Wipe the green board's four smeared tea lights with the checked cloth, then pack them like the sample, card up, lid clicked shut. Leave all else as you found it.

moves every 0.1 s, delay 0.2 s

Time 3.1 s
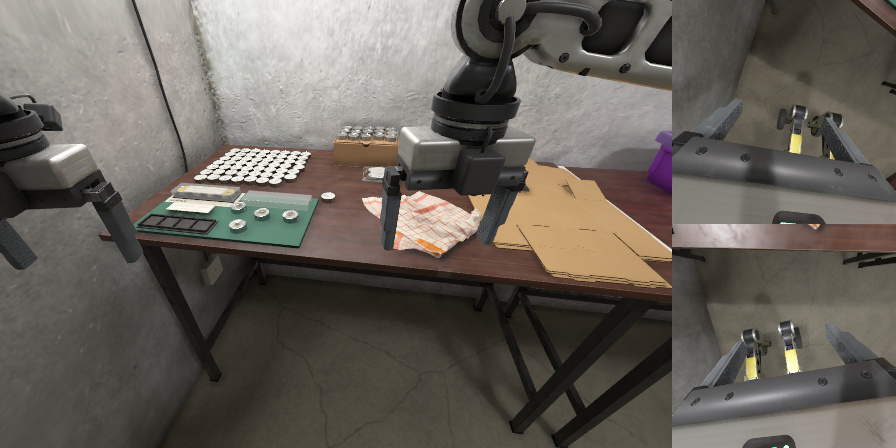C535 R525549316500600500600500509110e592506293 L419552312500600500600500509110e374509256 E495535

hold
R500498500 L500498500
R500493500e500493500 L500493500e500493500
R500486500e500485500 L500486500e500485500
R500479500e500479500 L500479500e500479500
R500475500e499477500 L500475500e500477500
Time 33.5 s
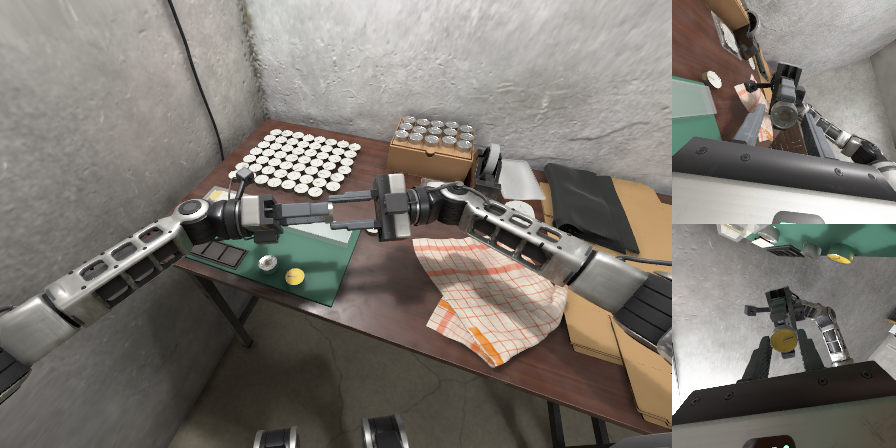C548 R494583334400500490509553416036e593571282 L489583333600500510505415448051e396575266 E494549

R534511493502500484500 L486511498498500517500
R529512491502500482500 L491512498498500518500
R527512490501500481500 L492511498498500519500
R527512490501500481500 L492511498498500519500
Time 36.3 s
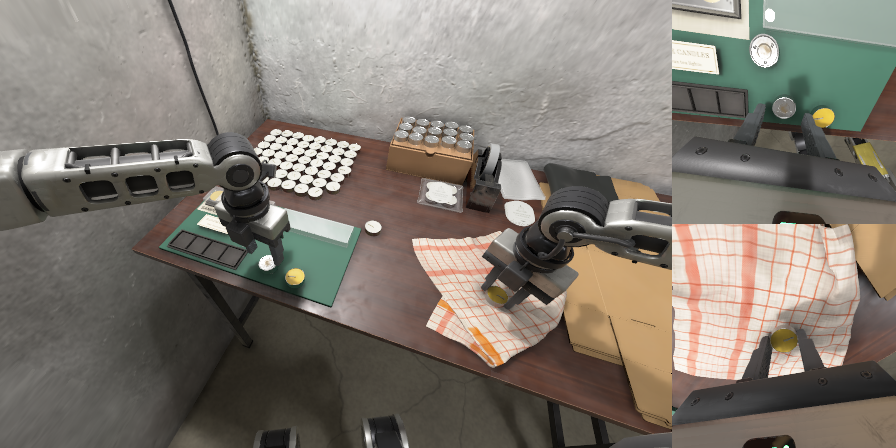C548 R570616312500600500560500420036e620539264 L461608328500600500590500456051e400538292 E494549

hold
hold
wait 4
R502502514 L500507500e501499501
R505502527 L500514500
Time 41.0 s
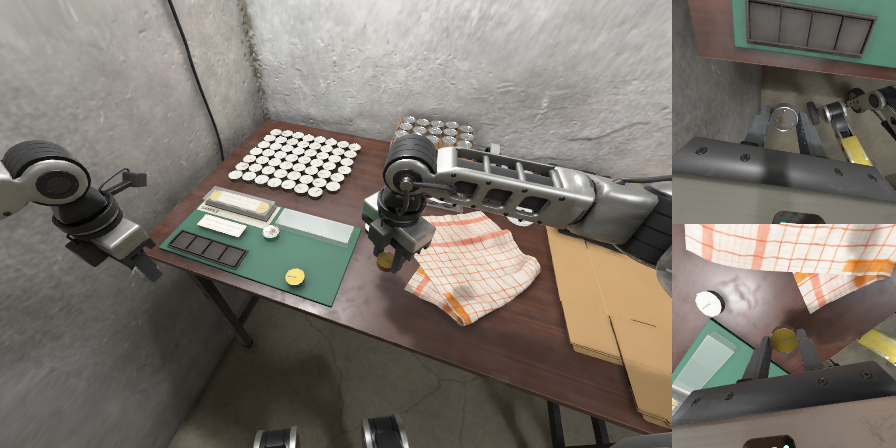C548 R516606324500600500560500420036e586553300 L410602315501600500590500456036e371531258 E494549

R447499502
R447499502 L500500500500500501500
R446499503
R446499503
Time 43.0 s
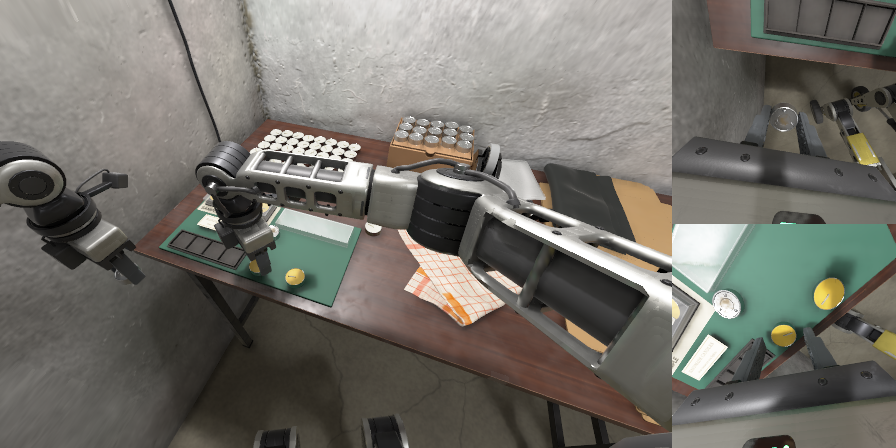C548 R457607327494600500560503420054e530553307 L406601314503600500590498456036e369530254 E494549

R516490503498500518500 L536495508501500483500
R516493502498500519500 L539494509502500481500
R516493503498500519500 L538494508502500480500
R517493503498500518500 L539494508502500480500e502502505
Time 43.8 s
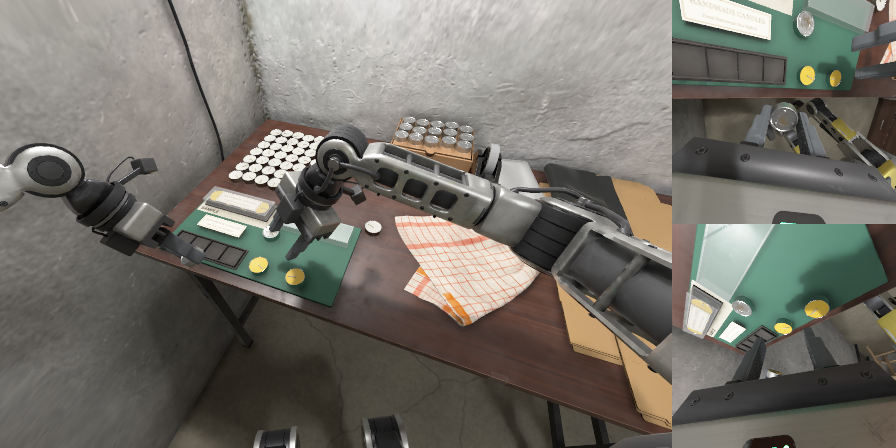C548 R471598330444583495552530420054e566564303 L437597321551586504578456455036e371534259 E494549

R517491503498500518500 L538492509502500481500
R517491503498500518500 L537492508502500481500
R518491503498500518500 L537491508502499481500
R518491503498500519500 L537491508502499481500
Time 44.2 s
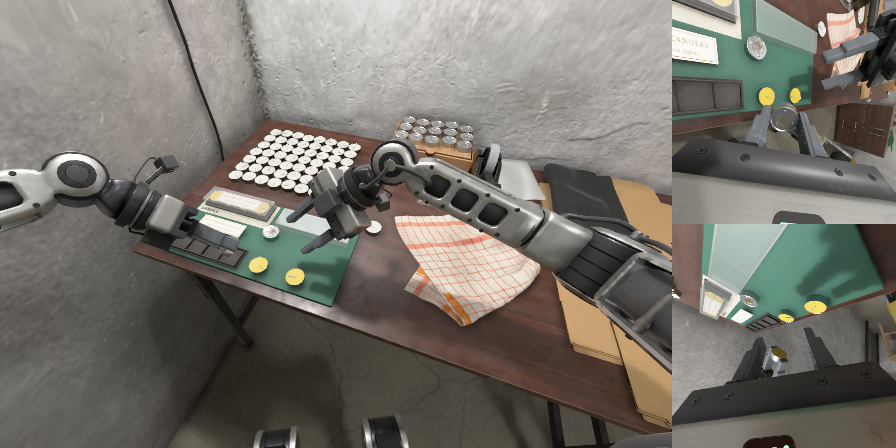C548 R479594331424565493542540419054e579569294 L453593325574567506562437453036e374540262 E494549

R518491503498500519500 L537491508502500480500e511519510
R518490503498500518500 L536491508502500480500
R518490504498499518500 L536491508502500481500
R519490503498499518500 L536491508502500481500
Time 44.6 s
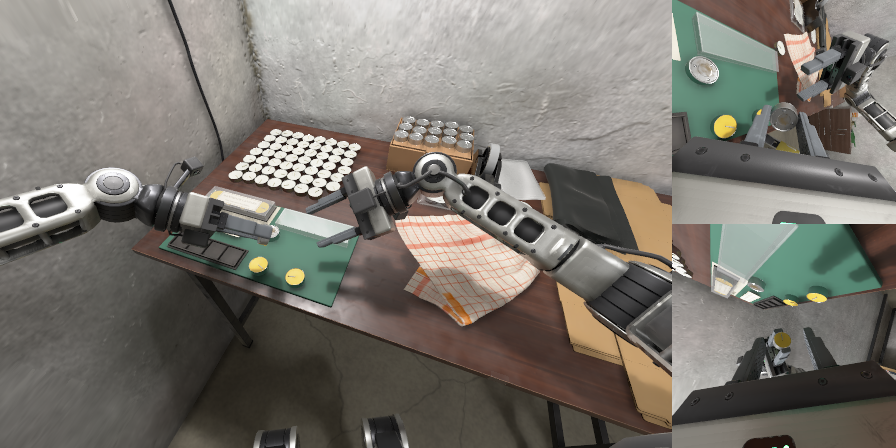C548 R487589332409541492530548417054e586574285 L469589328590543508542423452036e379549267 E494549

R519490503498500519500 L535491508502500481500e524538504
R519490503498500518500 L535490508502500481500e529543501
R518490503498500517500 L533491508502499482500e532543499
R515492502499500514500 L526493506502499485500e529535498
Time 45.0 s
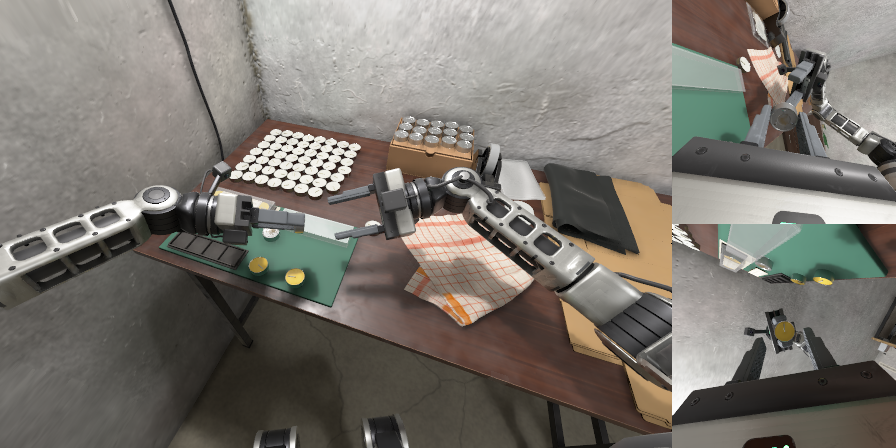C548 R495585334402515490516552416054e587579278 L484585332598517509519416449036e389565269 E494549

R511494501499500510500 L517495504501500490500e523525497
R505497501500500505500 L509497502500500495500
R501499501500500502500 L503499501500500498500
hold
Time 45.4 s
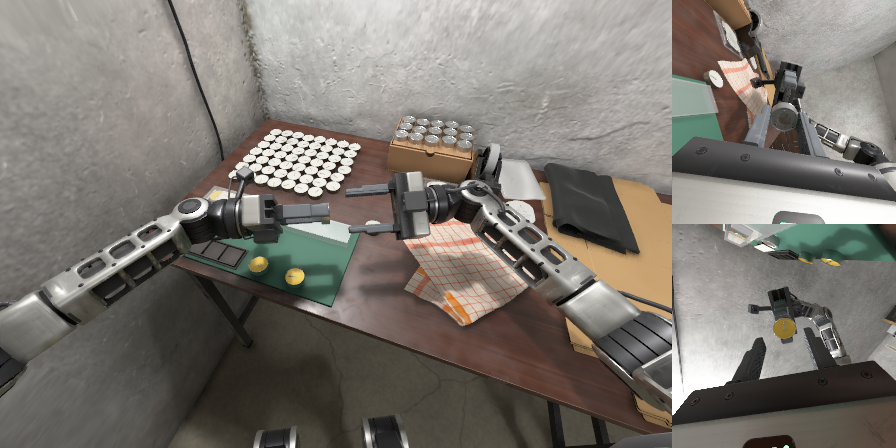C548 R500582334400500490508553415054e586582275 L492583334600501509506415448036e398574268 E494549

hold
R493500499
R485501498
R481501498500499499500 L500500499
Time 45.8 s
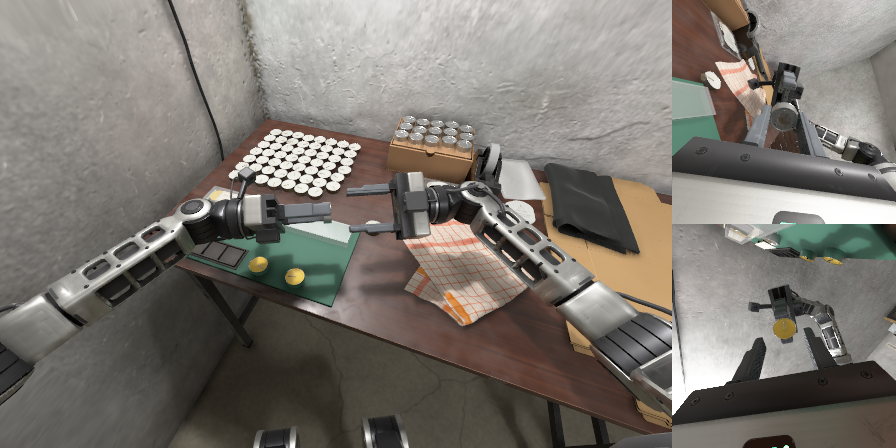C548 R499582335400499491508553415054e585582275 L492583334600500510505415448036e399576268 E494549

R483500498
R487500499
R492500499
R497500499
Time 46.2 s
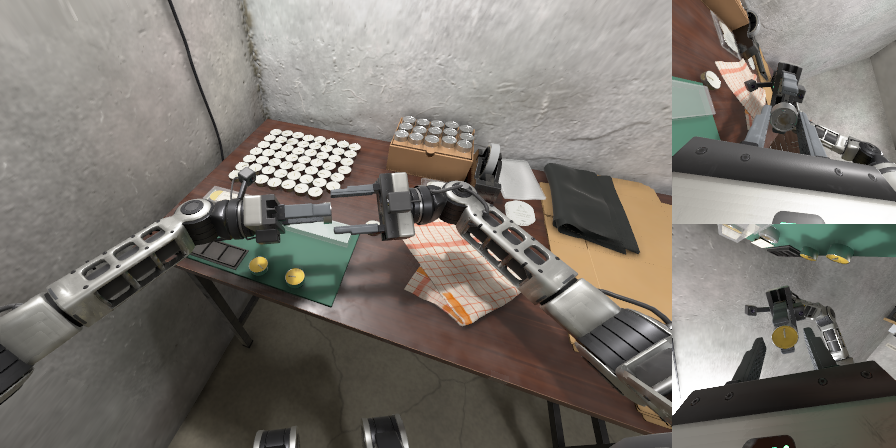C548 R492583334401500490509553415054e582583277 L492583334600500510505415448036e399576268 E494549

hold
R500500500
R500500500500500500479
hold
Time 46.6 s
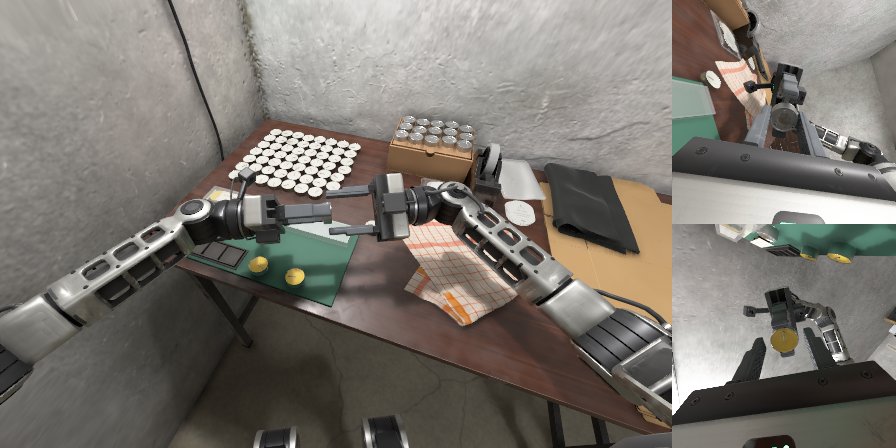C548 R491583333401500490509553415054e582583277 L492583334600500510505415448036e399576268 E494549

R500500500
hold
L500500500500500500516
R500500500500500500495
hold
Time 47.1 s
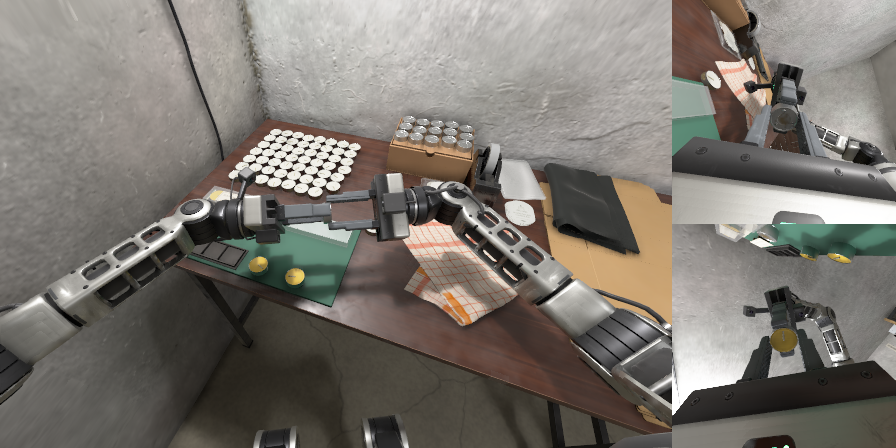C548 R491583333401500490509553415036e582583277 L492583334600500510505415448035e399576268 E494549

hold
R502500501 L498500500
R512500502 L489500499500500501500
R523501502500500499500 L479501498500500502500
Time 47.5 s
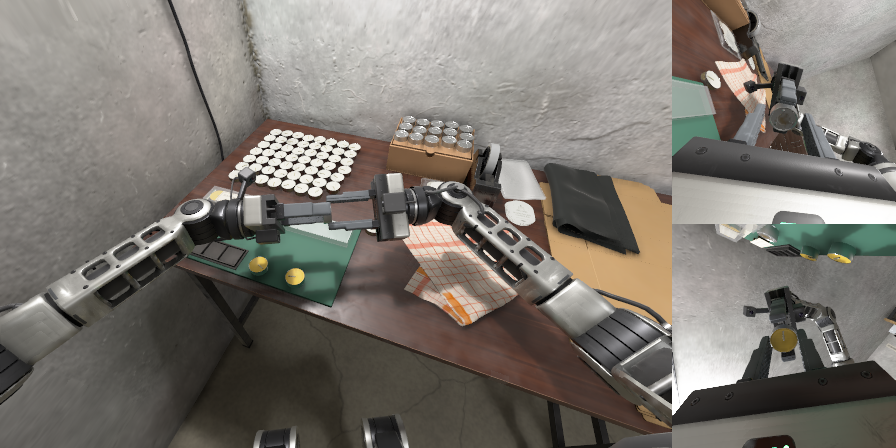C548 R491583333401500490509553415035e582583277 L492583334600500510505415448051e399576268 E494549

R531505502500500493500 L476505500499500508500
R534508503501500488500 L479509504499500514500
R531510503502500484500 L485510506498500517500
R526512502502500482500 L490512506498500518500
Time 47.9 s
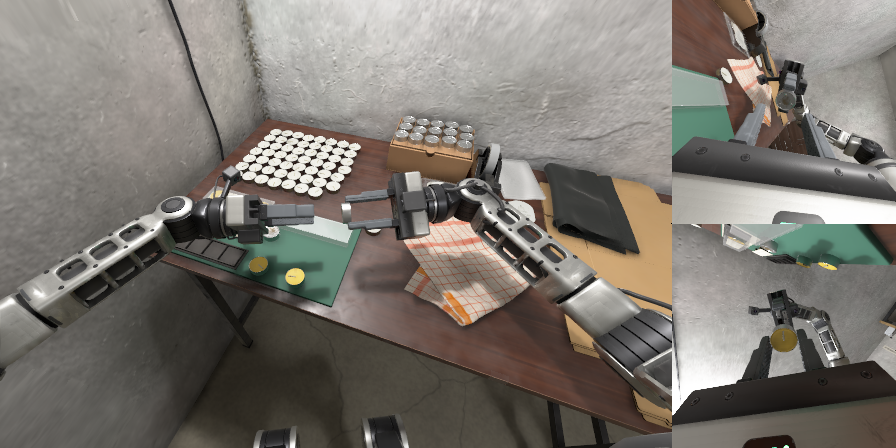C548 R503584335401510490514552416035e589579275 L483585334599511510515415449051e392571267 E494549

R523513502502500481500 L491512507498500519500e492475514
R523513501502500481500 L491511507498500519500e494474515
R523512501502500481500 L491511507498500519500e496476514
R523512502502500482500 L491512506498500518500e499479514
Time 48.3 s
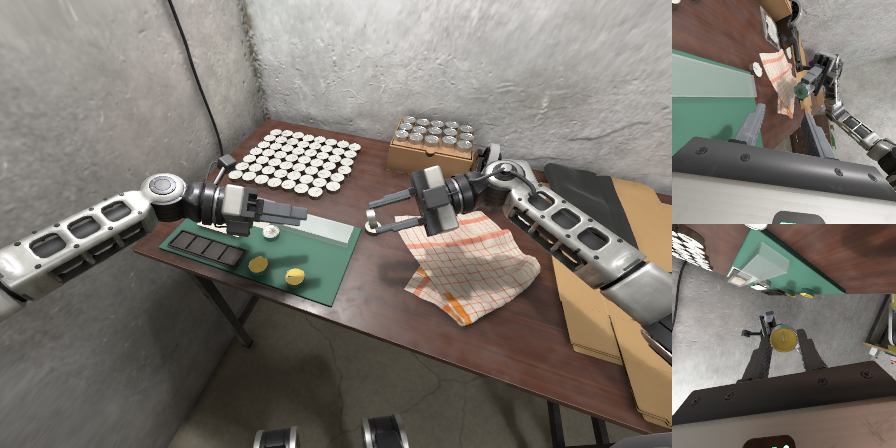C548 R514590335407536491527549417035e597571276 L479590337592538509537421451051e389561272 E494549

R524512502502500482500 L491511506498500518500
R525512502502500481500 L490511506498500519500
R525512502501500481500 L490510506499500519500
R525511502501500481500 L490511506499501519500
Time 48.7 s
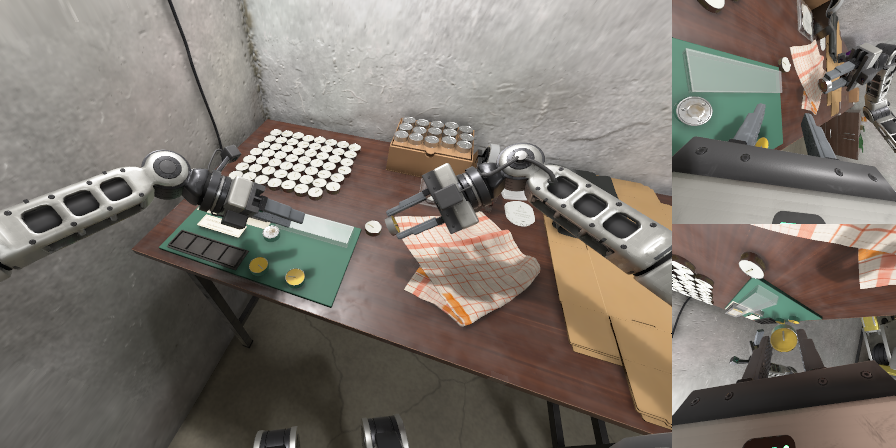C548 R523595336418557492538543418035e602566277 L475594339581559508555431453051e389554276 E494549

R524510502502500482500 L490510507498500518500
R525511502502500481500 L490510507498500518500
R525511502502500481500 L489510506498500519500
R526510502502500481500 L489510506498500519500
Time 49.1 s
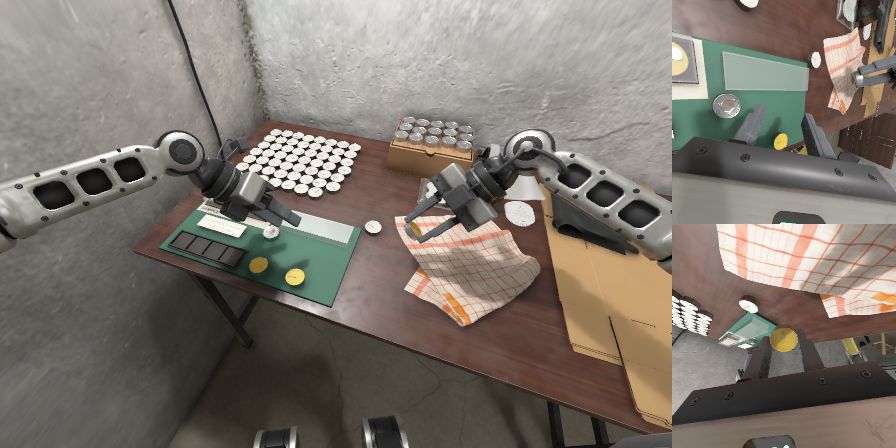C548 R535600337440580494550531419035e605559279 L470599342559580506573449455051e392546284 E494549

R526510501502500482500 L489509506498500519500
R526510501502500482500 L489509506498500518500e516485515
R526509502502499481500 L488508506499500518500
R526508503501500481500 L488508507499500519500
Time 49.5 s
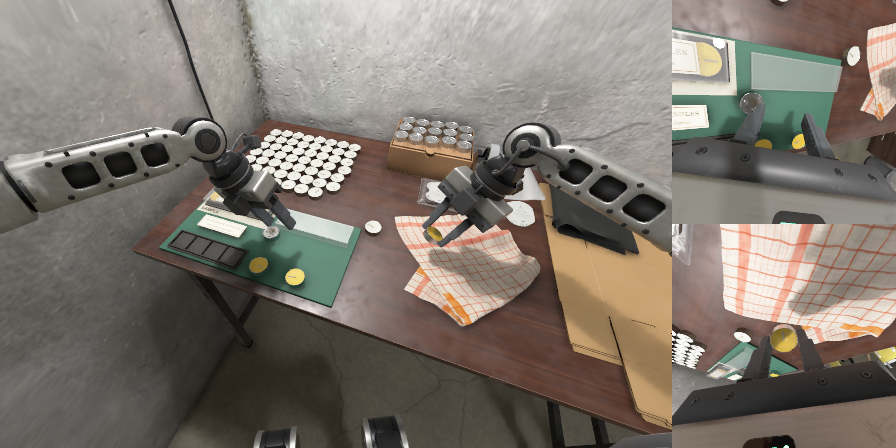C548 R546604338464593497557519420035e606555280 L466603345535594503584470456051e399540290 E494549

R526509502501500481500 L489507506498500518500
R526510502502500482500 L490507506498500517500
R520515502502500486500 L491505504499500514500
R514521501501500490500 L494504503499500510500
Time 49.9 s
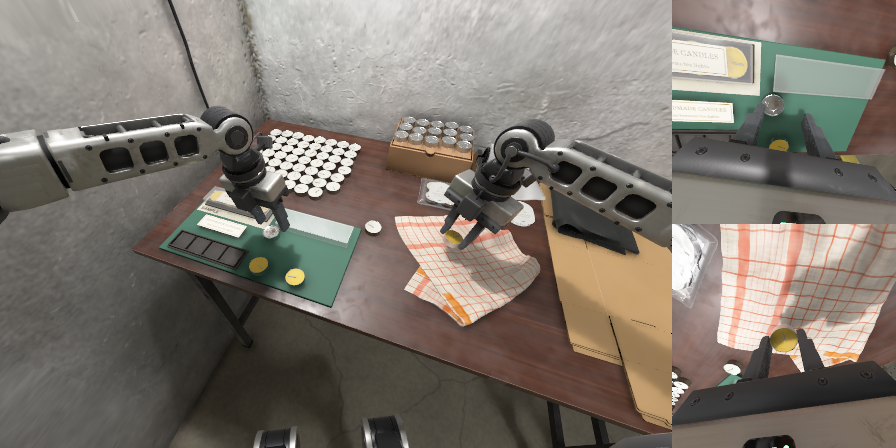C548 R556608339488599498560506420035e606554282 L461606347512599501589489456051e405537295 E494549

R508521500 L496502502499500505500
R502515500500500498500
R500507500
hold
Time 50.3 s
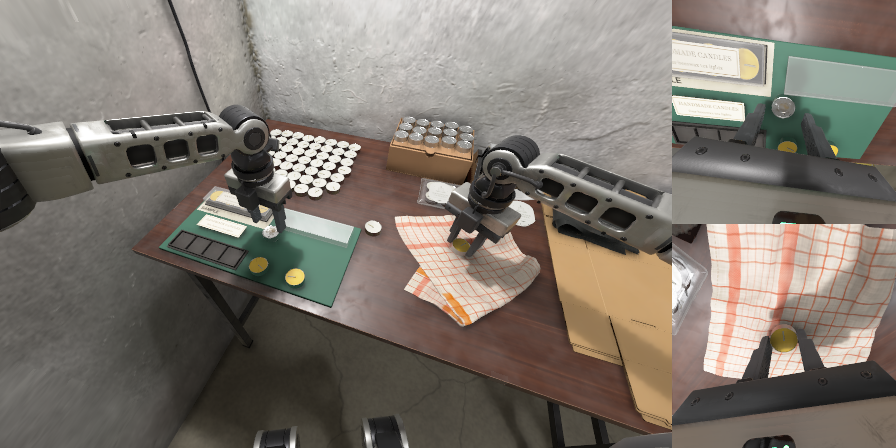C548 R561616339500600499561500420035e604556282 L459608348500600499590500456051e411536298 E494549

hold
R504501493 L501507500
R508501486 L500514500501500500500
R513501479 L500518500
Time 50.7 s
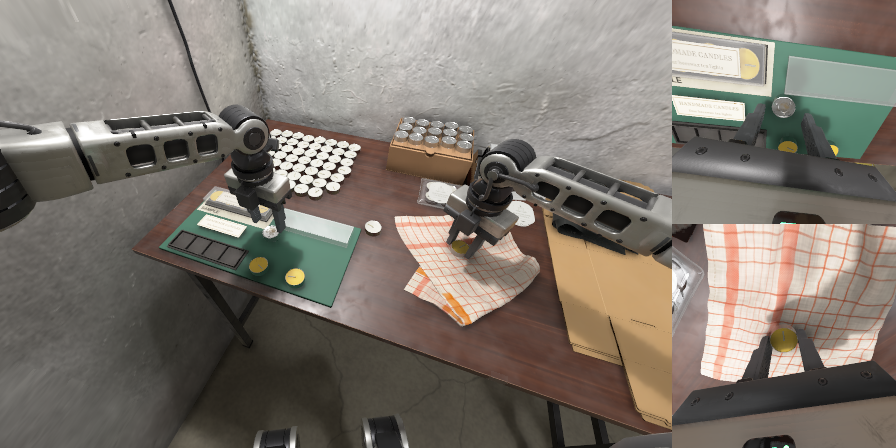C548 R561616339500600500561499420035e604556282 L459608348500600500590500456051e411536298 E494549

R516501474 L500517500
R515501476500500500500 L501513500
R510501483 L501508500
R502501496
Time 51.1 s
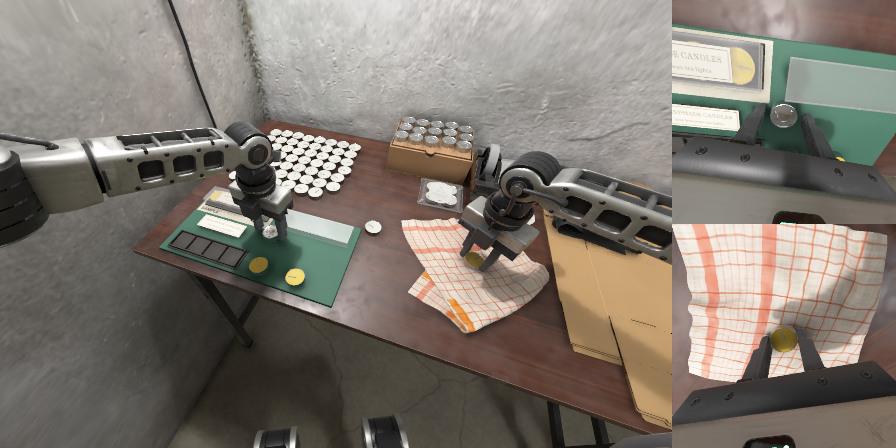C548 R567616329500600500561500420035e612551273 L459615348500600500590500456051e412540298 E494549

R494501509
R488501520
R484501526
R485502524
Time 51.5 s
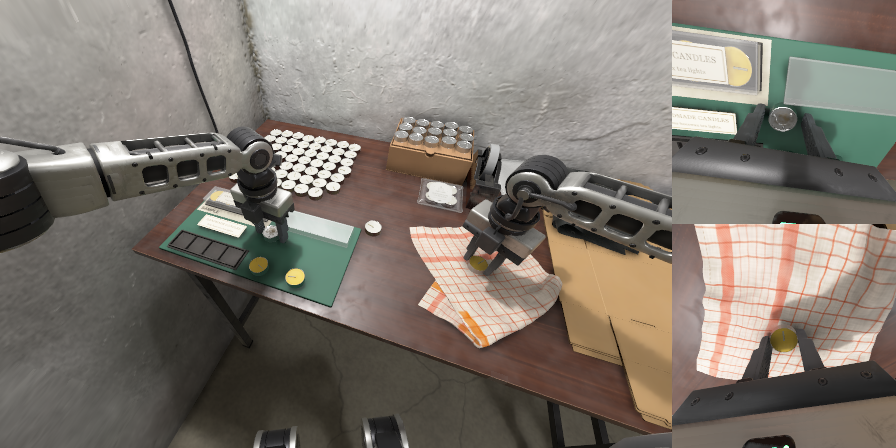C548 R566616331500600500561500420035e610553276 L459616348500600500590500456051e412541298 E494549

R489501517
R497501504
R505502491
R513501479 L500500500
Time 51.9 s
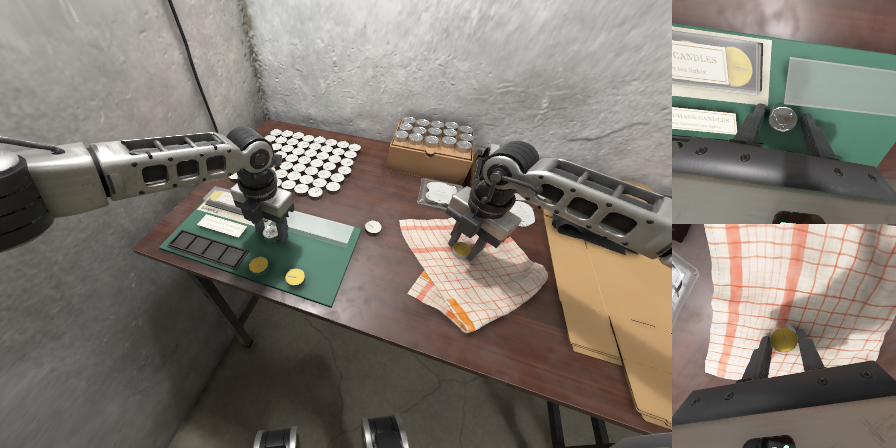C548 R561616338501600500561499420035e605555281 L459616348500600500590500456051e412541297 E494549

R516501474 L500500500500500500482
R515501476
R511501482
R506501490 L500500500500500500496
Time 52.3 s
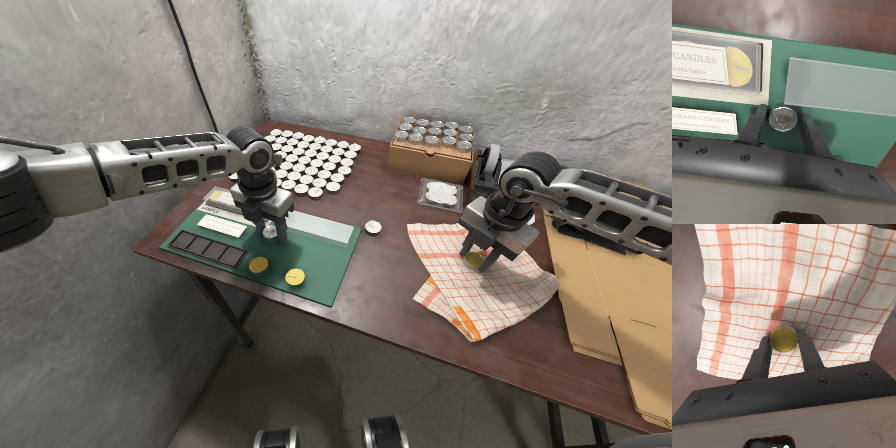C548 R566616330500600500561500420035e610553275 L459616348500600500590500456036e412541298 E494549

hold
R501501499
hold
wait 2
R499490499 L498489498
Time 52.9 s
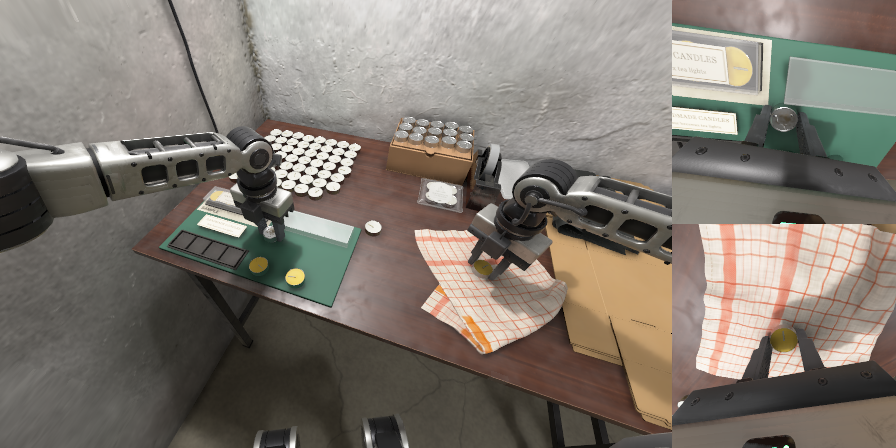C548 R569616326500600500561500420035e614550271 L459616348500600500590500456035e412541297 E494549

R496480500 L493478495
R482475502 L481475485e474483491
R466479503 L468480474e461483482
R454487504 L460487468e456487475
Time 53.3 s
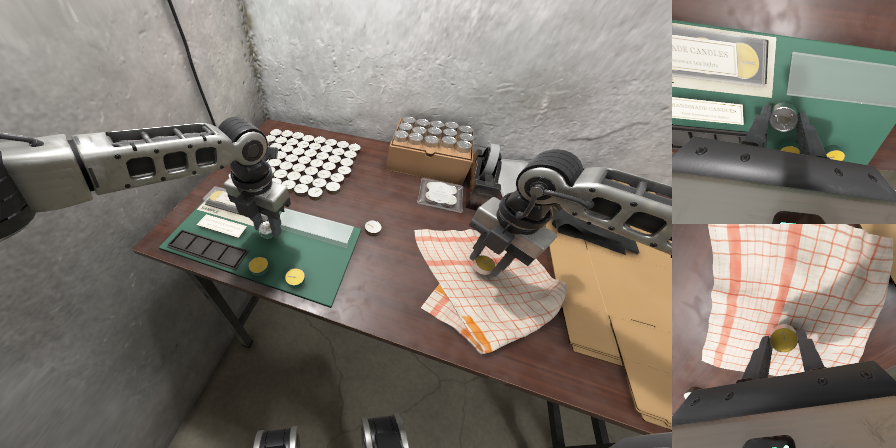C548 R567611326500600500561500420035e614549271 L457610347500600501590500456035e409538297 E494549

R450495505 L458492466499500500500
R449498505 L457494465
R449499504 L457494464
R449499504 L458494465
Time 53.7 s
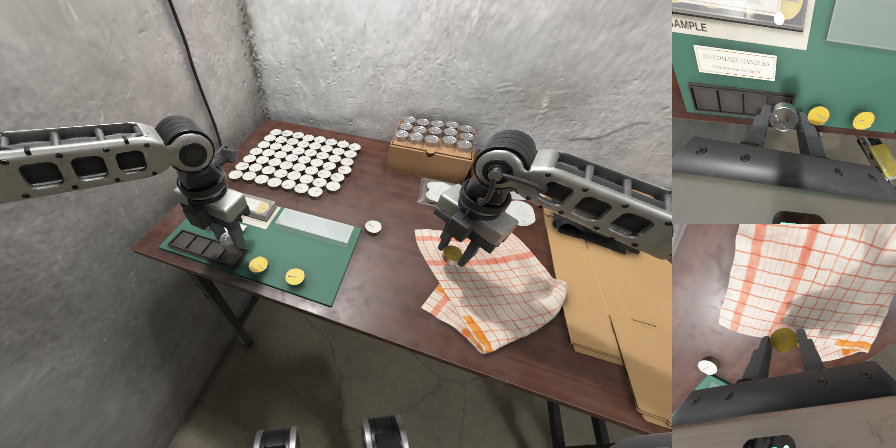C548 R545606328500600500561499420035e602556285 L438604331500600501590500456035e387532283 E494549

R448499505 L460495467
R448499505 L468496474
R449499504 L478497482
R449499505 L489498491
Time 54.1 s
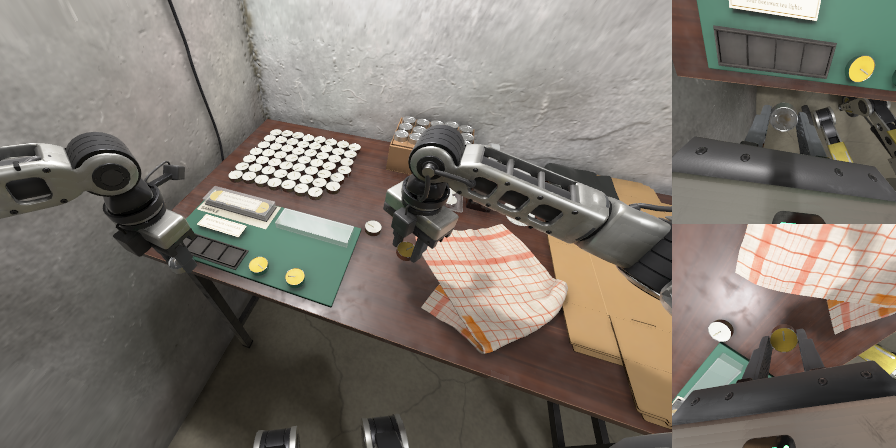C548 R523606330501600500561499420035e585561296 L422602318500600501590500456035e374530266 E494549

R449500505 L496499497
R449499505
R449499504e453501511
R448499504e451500508 Le501497502
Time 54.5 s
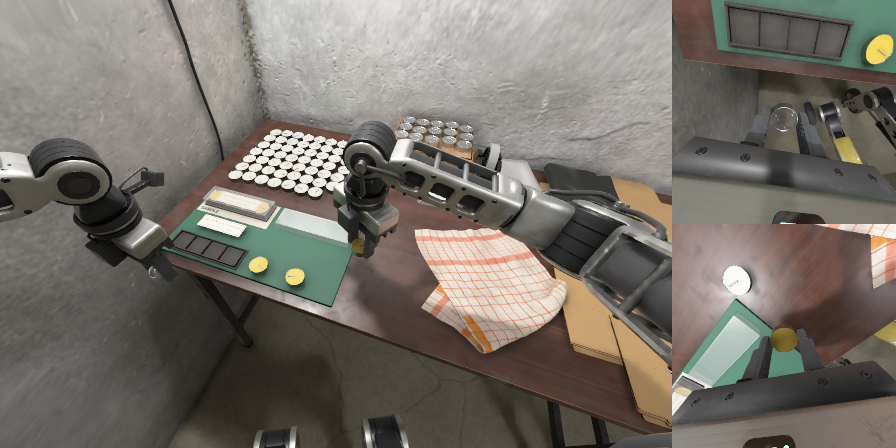C548 R501605332501600499561499420035e566562304 L419601315500600500590500456035e373530262 E494549

R448499504
R449500504
R452503504
R467515503
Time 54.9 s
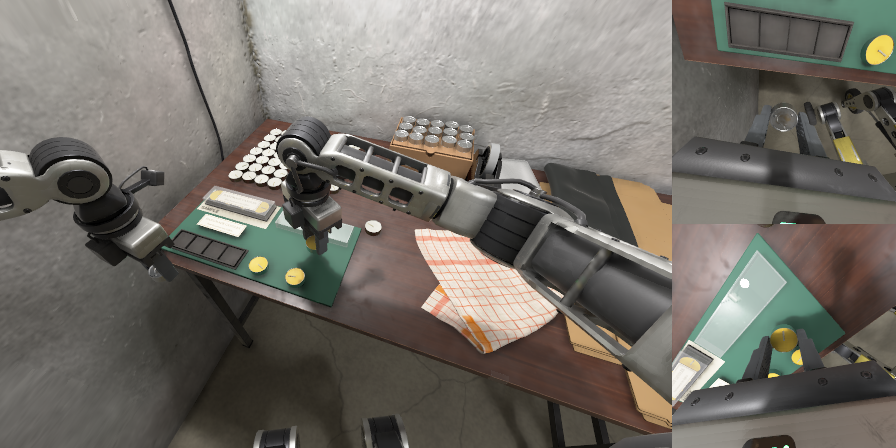C548 R482605333501600499561499420035e550561306 L419601315500600500590500456035e373529263 E494549

R484526502
R496524501
R499514500500500501515 L501500500
R500506500 L505499501500500497500
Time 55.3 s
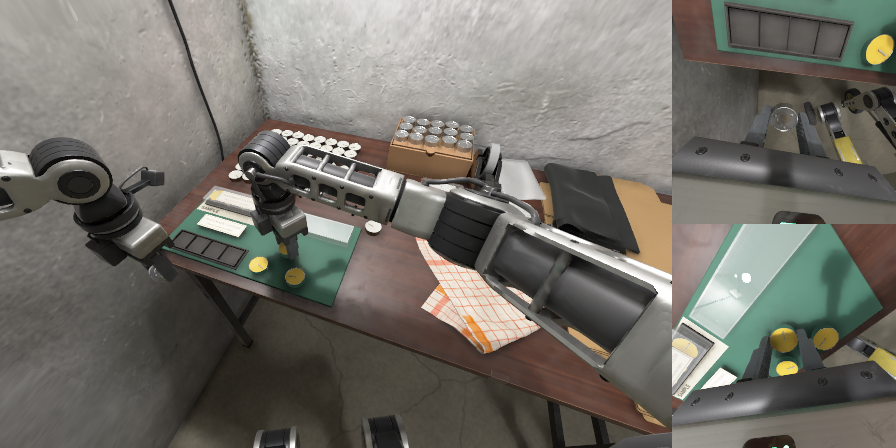C548 R470612335501600500561499420035e535560306 L419601315500600500590500456035e373529263 E494549

R501501500 L512498503501500493500
R501489500 L519497505501500489500
R502478500500500502504 L524497506501500485500
R504473500499500508500e518500503 L527496507502500484500
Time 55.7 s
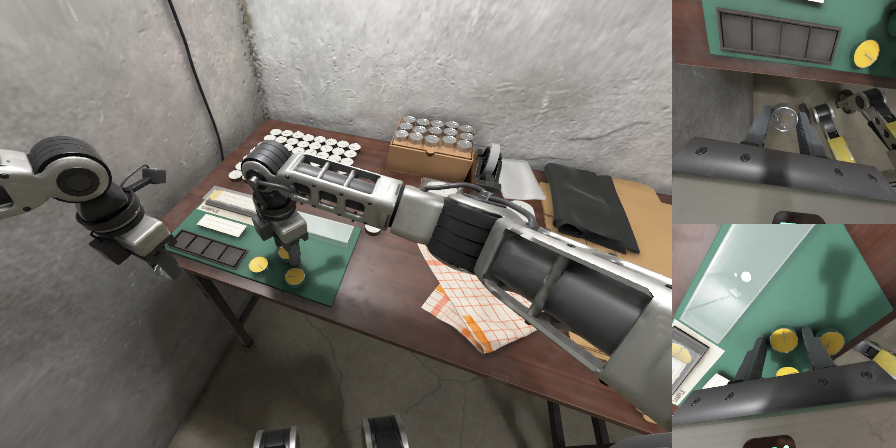C548 R470614334500600500561500420050e535561305 L422601316507600501590495456035e373529263 E494549

R508476500498500514500e530507500 L528495507502500483500
R511483500498500517500 L529494507502500483500
R511489500498500518500 L529494508502500483500
R510493499498500519500 L528495507501500484500
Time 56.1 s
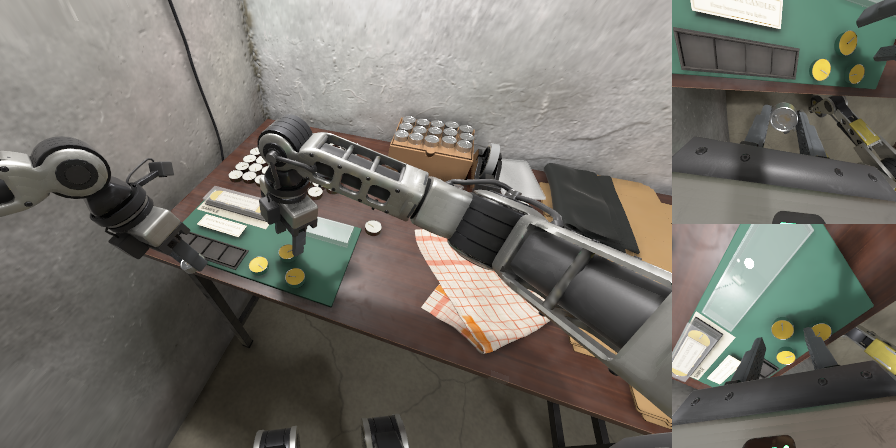C548 R473603335483598498560509420054e547563306 L435599319533594503585472456035e373532263 E494549

R510493499498500519500 L527494507502500484500
R511493500498500518500 L527494507502500483500
R511492500498500518500 L527493507502500483500
R511492500498500519500 L528493507501500483500e504508505
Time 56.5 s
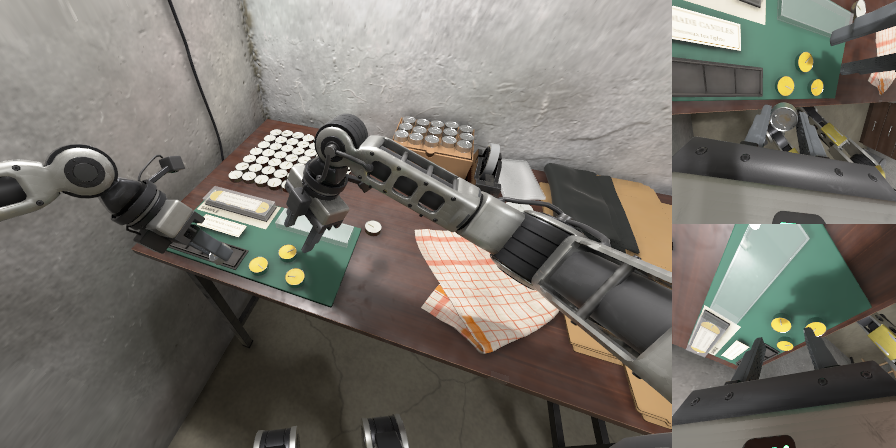C548 R477600334459591496556521420054e558567302 L446597322552585505578456455035e374534264 E494549

R511492500498500519500 L528493506501500484500
R512492500498500518500 L527493506502500484500
R512491499498500518500 L526493507502500483500
R512491500498500518500e515514480 L526493507502499483500
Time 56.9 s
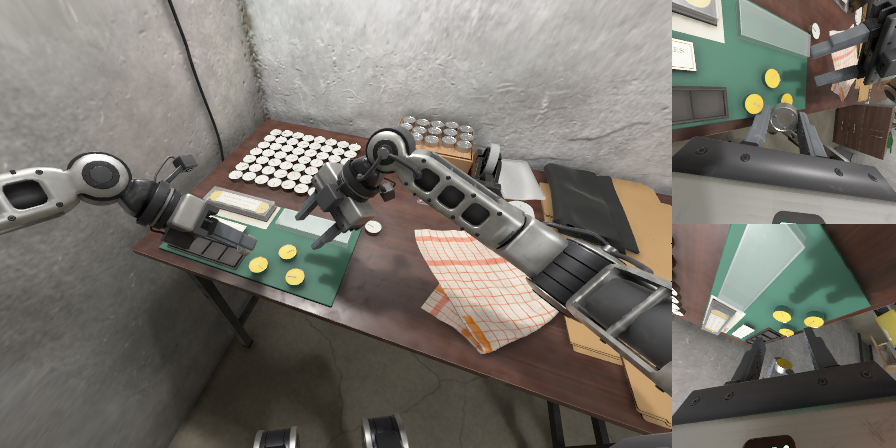C548 R481597334436577493548534419054e570573295 L458594325571570507565439454035e375539266 E494549

R512491500498500518500 L527492507502499483500
R512490500498500519500 L526492506502500483500
R512490500498500519500 L526492506501500484500
R512490500498500518500 L526492507501500484500
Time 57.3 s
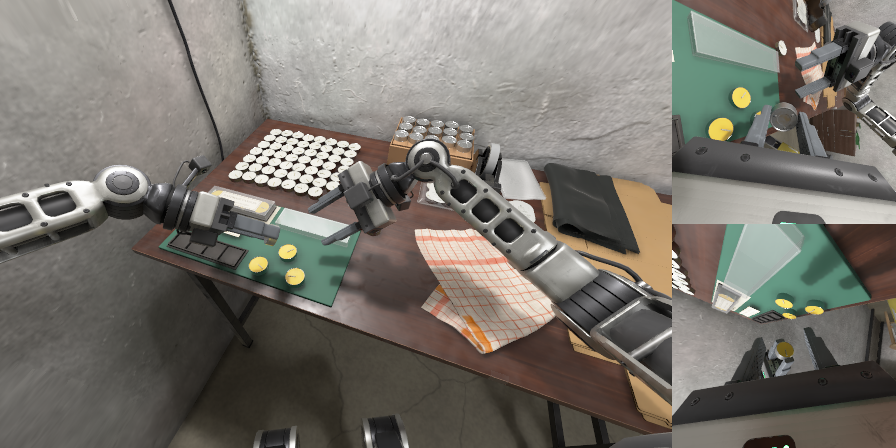C548 R487592334418557492538543418054e577578287 L469590328586550509548426452035e378546267 E494549

R513490500498500518500 L526492507502500483500
R514490500498500518500 L525492506502500483500
R514490500498499518500 L525492506502500484500
R513490500498499518500 L524492506502500484500e524532499
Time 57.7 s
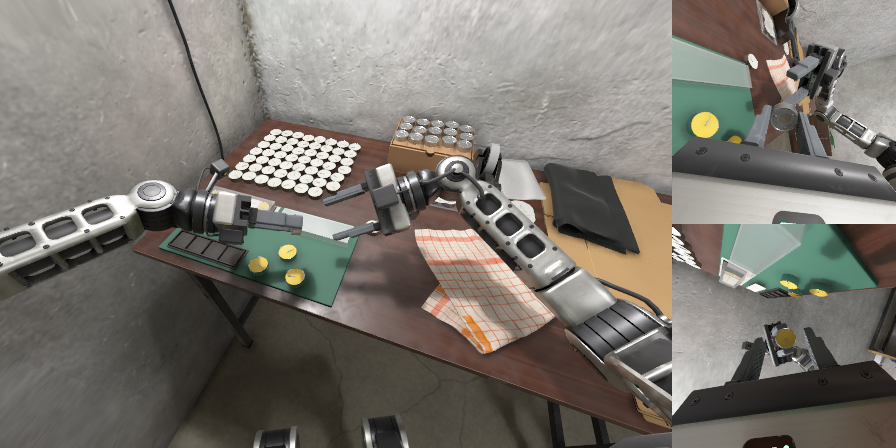C548 R493587334405529491523550417054e581583278 L482586331596525509526417450035e386560269 E494549

R513490500498500518500 L522493506501500485500e526533497
R511492500499501514500 L517494504501500488500e522526497
R508495500499500510500 L512496503501500492500e516517498
R503497500 L506498502e508509498
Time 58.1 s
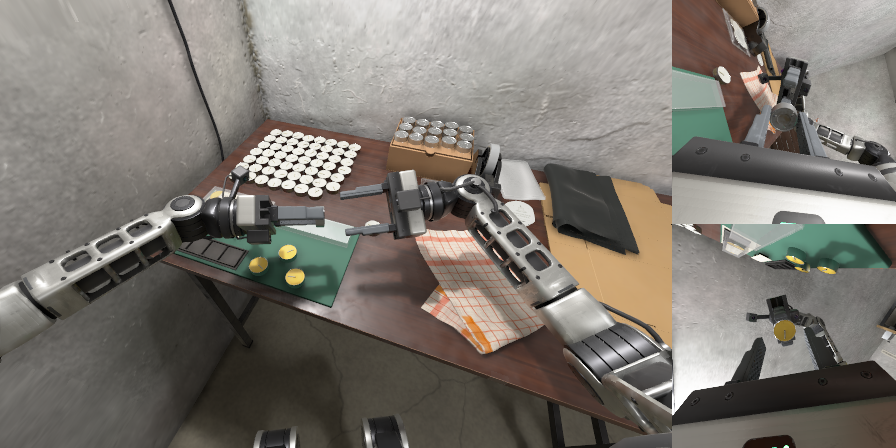C548 R498584334401507490512552415054e579586274 L490584333599505509509415449035e394570269 E494549

L502499501500500499500e503503499
R500499500500500500500 Le500500499
hold
R499501500
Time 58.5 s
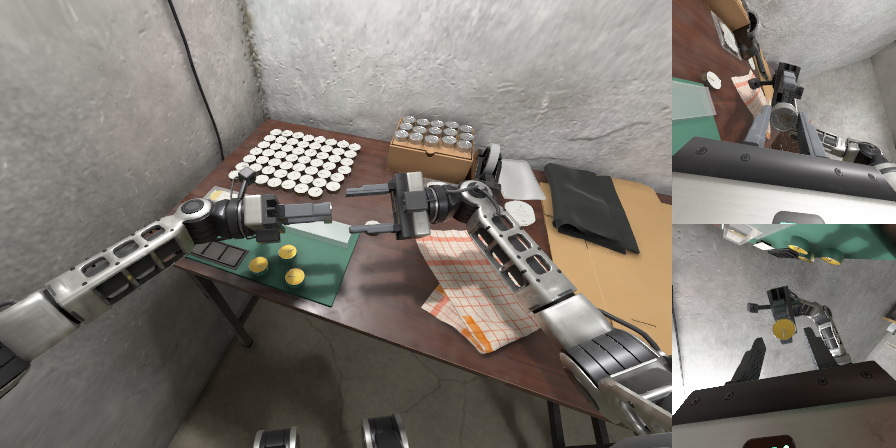C548 R500583334401500490509552415054e578588272 L492583334600500510505415448035e398575269 E494549

R493501499
R486500499 L500500499
R482500498 Le502505497
R482500498
R487500499 L500500500
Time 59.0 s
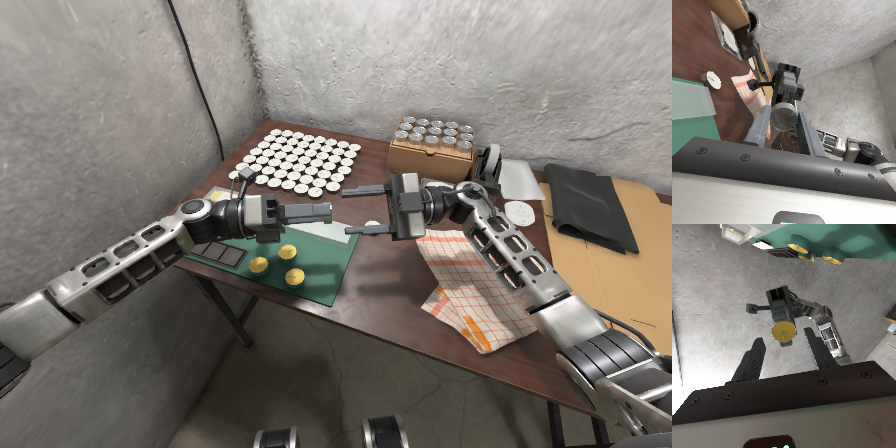C548 R496583334401500490509552415054e576588273 L492583334600500510505415448035e398575268 E494549

R493500499
R497501500
R499500500
hold
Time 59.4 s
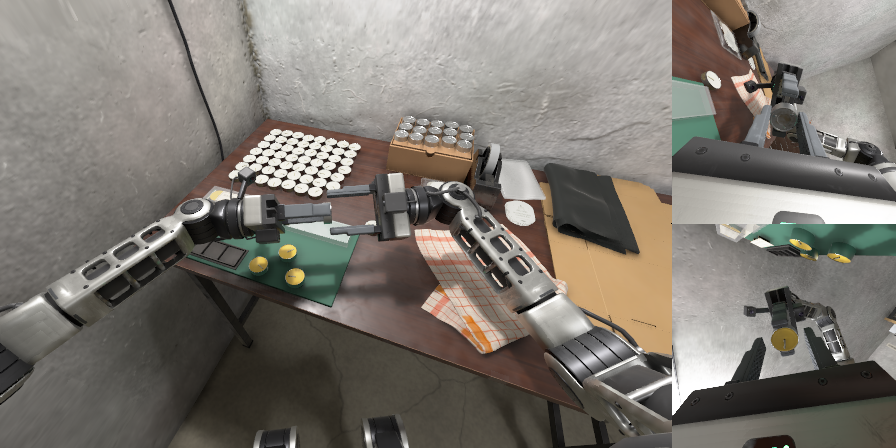C548 R491583334401500490509552415054e574589273 L492583334600500510505415448035e399576268 E494549

R500500500500501500478
hold
hold
hold
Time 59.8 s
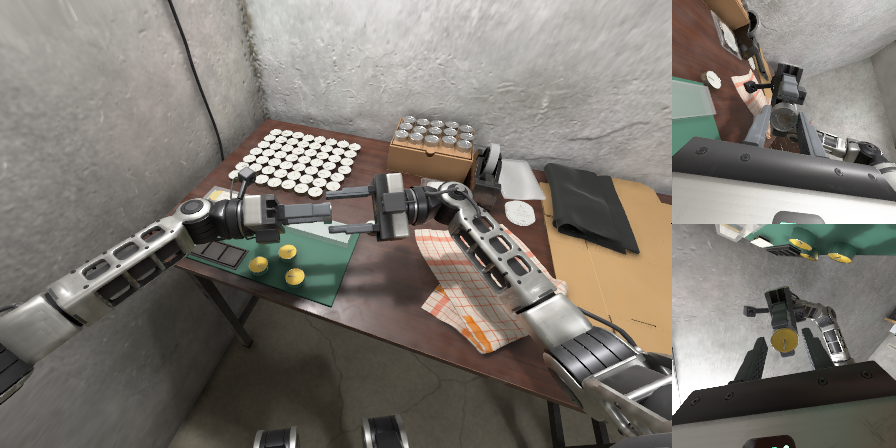C548 R491583333400500490508552415036e574589273 L492583334600500510505415448035e399576268 E494549

R501500500500500500495 L500500499500500500517
hold
R500500500
hold
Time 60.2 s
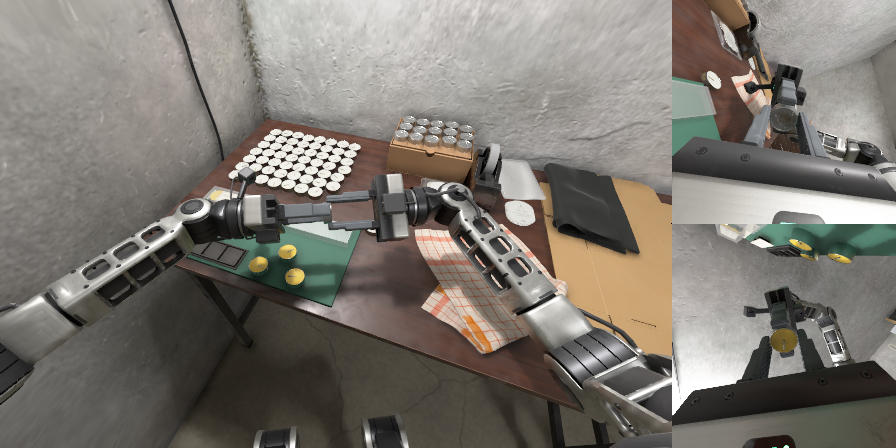C548 R491583334400500490508552415035e574589273 L492583334600500509505415448052e399576268 E494549

R501500500 L498500500
R512500501 L488501499500499500500
R524501502500500499500 L478501498499498501500
R533504500501500494500 L476503499495495504500
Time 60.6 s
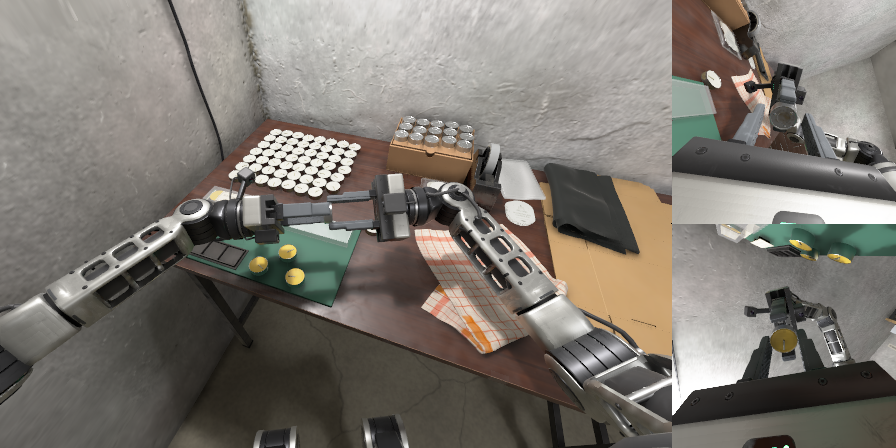C548 R493583334400500490508552415035e575589273 L490583333599500510505415448052e398576267 E494549

R536508498501500488500 L480505500491492507500
R534511495501500484500 L486508500488490509500
R530512494502499482500 L491507501487489509500
R528513494502499481500 L493507501488489509500
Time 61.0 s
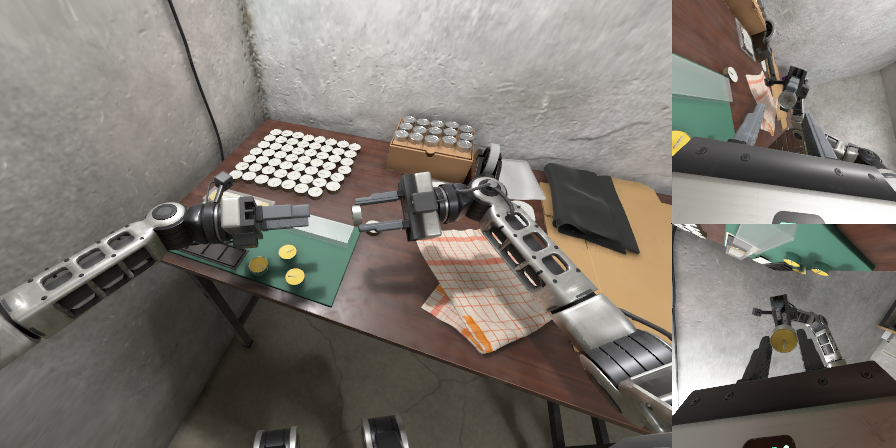C548 R507586333402515491516551416035e586584271 L482585333597511520518410460052e389571262 E494549

R528512494502500481500 L493508500488489509500
R528512494502500481500 L492508500488489509500
R528512494502500481500 L492508500488488509500
R528512494501500482500 L492508500488488509500
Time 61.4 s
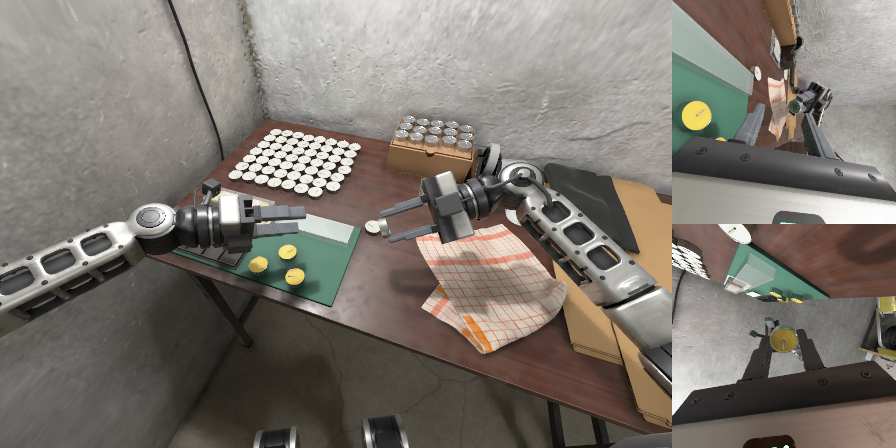C548 R519591330410542491530548417035e597576269 L479588333590528532536409480052e382561262 E494549

R528512494501500482500 L493507500488489508500
R525510495502500484500 L493506500489491507500e496456519
R521508496502500486500 L494507499490492506500e500458519
R519507496501500488500 L494506499491492506500e502462516
